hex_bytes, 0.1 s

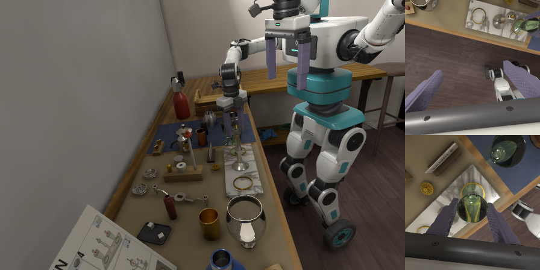R 64 488 899, 0 100 0, 81 0 59, 59. L 208 223 678, 0 100 0, -32 0 95, 128. Base. Camera 1430, -8 47 88, 99 16 0

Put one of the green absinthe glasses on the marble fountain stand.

80080080080080080067C800800800800800800000800800800
